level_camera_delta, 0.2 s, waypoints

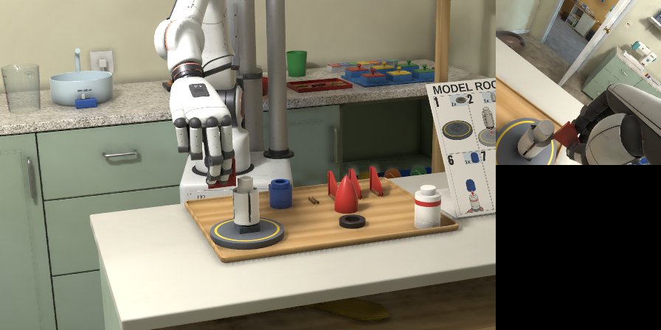R -79 458 1534, 2 100 -7, 32 -7 -95, 0, tips 22 56 176, 34 77 178, 9 76 178, -14 60 79, -31 60 72. Base. Camera 602, -1 28 96, 100 3 0

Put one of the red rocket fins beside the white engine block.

R504506502t502517494i498493497m499491496r500500500l501500500 B500500500
